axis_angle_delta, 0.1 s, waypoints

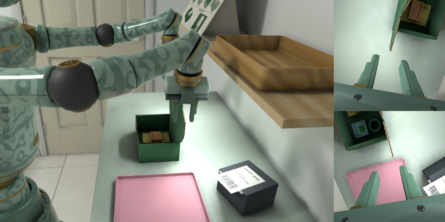R 624 -182 1005, 1 21 -98, 100 -6 -1, 36. L 639 173 1005, 0 -20 -98, -100 0 0, 36. Base. Camera 467 -878 1366, 14 89 -43, 99 -14 3

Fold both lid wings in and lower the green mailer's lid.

right position: 0.7 0.5 0.2; rotation: -0.03 -0.04 1.00 3.1
left position: 0.0 0.1 0.0; rotation: -0.07 -0.21 0.98 0.9
base: 0.0 0.0 0.0
